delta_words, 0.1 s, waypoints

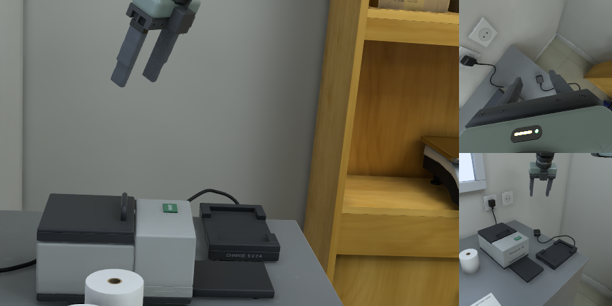R -132 199 1147, -35 91 21, 53 0 85, 68. Camera 455, 2 27 96, 100 -8 0

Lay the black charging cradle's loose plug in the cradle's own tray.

R down 20 tipaway 0
